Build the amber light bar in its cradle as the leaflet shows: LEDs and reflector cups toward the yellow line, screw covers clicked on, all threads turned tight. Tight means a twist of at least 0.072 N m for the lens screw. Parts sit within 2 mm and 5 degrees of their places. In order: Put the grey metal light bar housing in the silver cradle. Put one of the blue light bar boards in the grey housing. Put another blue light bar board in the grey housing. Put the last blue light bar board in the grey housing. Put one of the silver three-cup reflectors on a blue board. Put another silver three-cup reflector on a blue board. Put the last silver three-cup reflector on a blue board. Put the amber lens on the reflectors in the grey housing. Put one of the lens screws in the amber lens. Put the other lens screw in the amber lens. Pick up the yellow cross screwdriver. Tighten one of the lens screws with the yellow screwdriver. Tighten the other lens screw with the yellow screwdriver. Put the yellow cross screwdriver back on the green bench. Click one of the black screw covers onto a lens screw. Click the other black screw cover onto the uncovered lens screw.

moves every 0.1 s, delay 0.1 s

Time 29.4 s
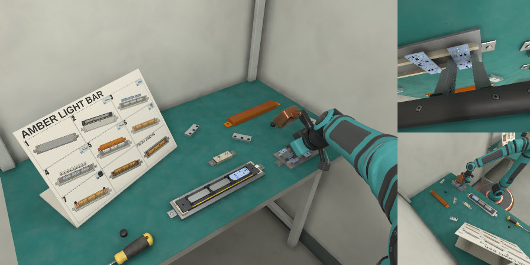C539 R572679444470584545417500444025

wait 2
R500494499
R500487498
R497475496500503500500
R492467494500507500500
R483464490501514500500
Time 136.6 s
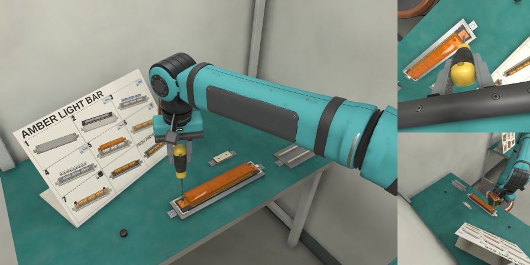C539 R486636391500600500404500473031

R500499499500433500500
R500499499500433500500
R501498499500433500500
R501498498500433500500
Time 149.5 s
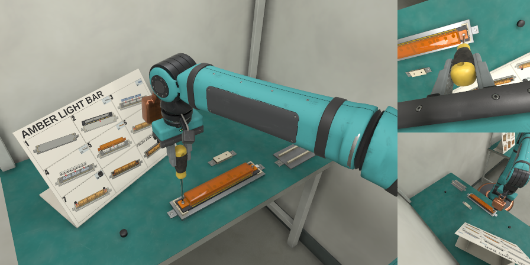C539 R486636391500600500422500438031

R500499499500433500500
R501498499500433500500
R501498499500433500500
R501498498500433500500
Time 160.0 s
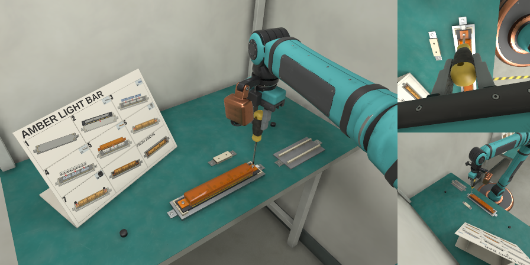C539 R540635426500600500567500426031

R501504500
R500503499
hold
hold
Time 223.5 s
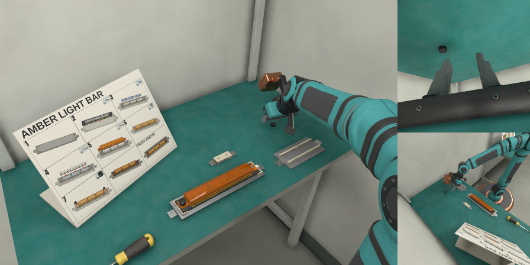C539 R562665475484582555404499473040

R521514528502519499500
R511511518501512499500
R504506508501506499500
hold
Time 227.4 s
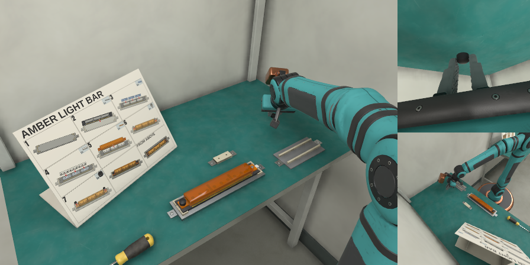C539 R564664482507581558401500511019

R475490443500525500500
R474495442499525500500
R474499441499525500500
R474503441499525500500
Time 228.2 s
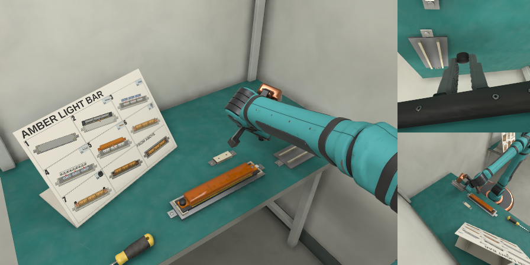C539 R548661443538580546424500564019

R482521460498519501500
R489520473498514500500
R494517485498509500500
R498511494
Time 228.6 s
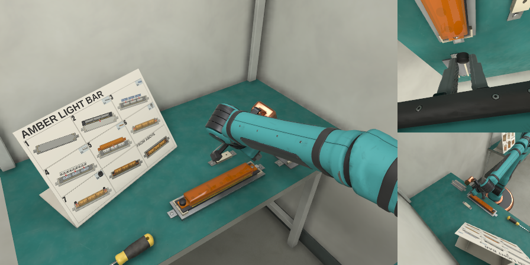C539 R542668428547581535441499581019

hold
hold
hold
R500501499
R500503499
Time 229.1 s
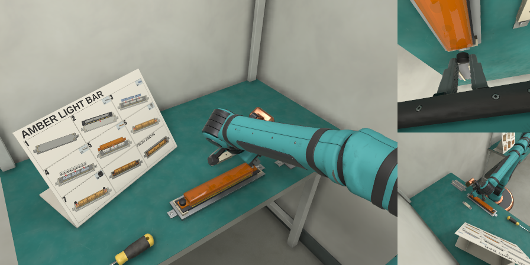C539 R541671427549581533444500583019

R500506499
R501508499
R501509499
R501508499
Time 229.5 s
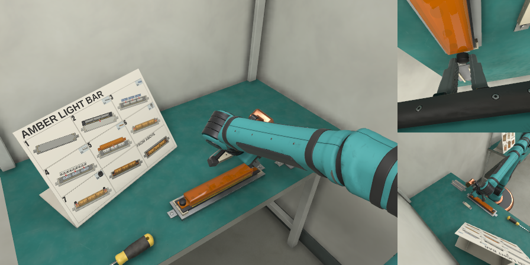C539 R541673427549581533444500583019

R501507500
R501505500
R501505500
R501506500
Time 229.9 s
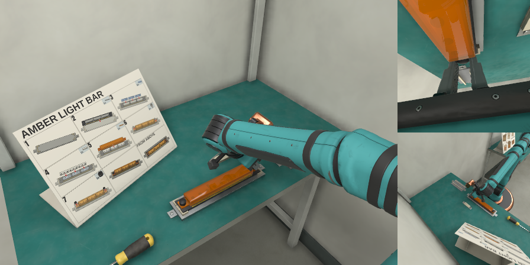C539 R541675427549581533444500583019

hold
R502505500500501501500
hold
hold
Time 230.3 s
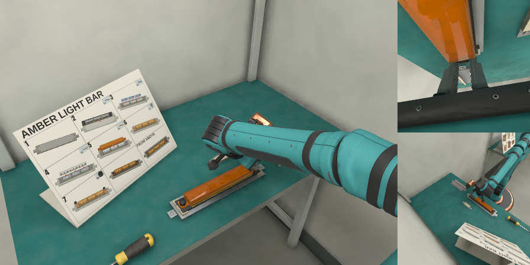C539 R541675427549581533444500583019

R501502500
R501499499
R500498499
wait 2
R500498499500500500515
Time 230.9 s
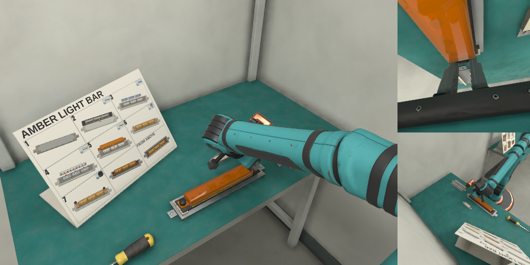C539 R541675427549581532444500583019

hold
hold
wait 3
R501495500
R501489499500500500536
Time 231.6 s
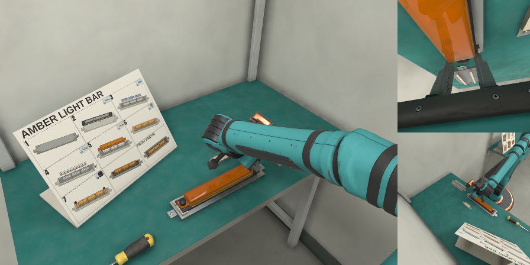C539 R541675427549581532444500583034

R501478498
R502469495
R503459490
R505453484
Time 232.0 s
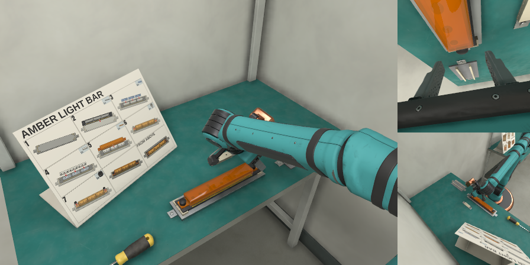C539 R541669427549581532444500583070

R507452476
R509455470
R510462468
R510470470
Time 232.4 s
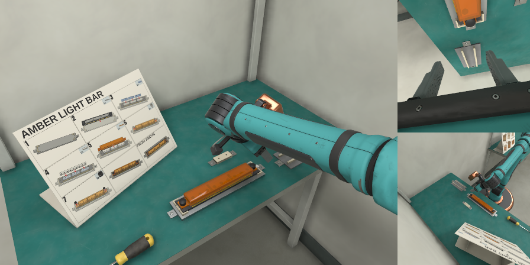C539 R543654420549581533444500583070

R507480477
R505488484
R503494491
hold
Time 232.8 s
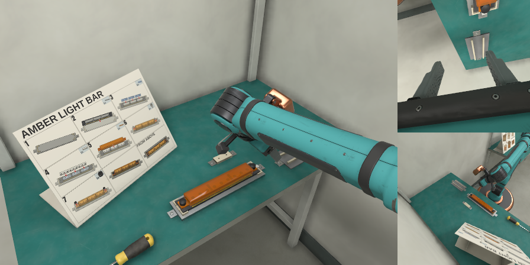C539 R546646411549581533444500583070

hold
hold
hold
hold
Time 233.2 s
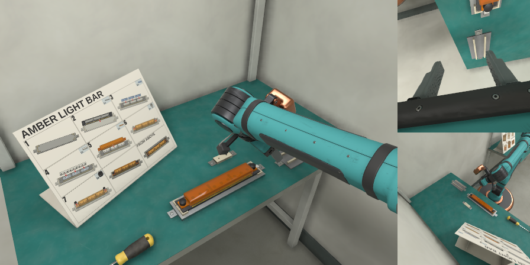C539 R546645410549581532444500583070

hold
hold
hold
hold
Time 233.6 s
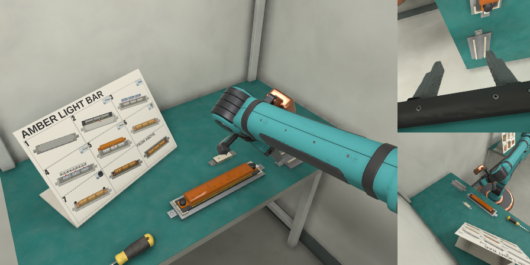C539 R546645410549581532444500583070

hold
hold
hold
hold
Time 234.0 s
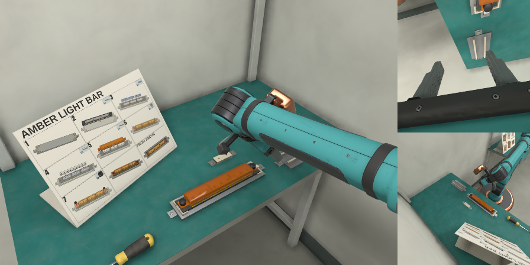C539 R546645410549581532444500583070

done
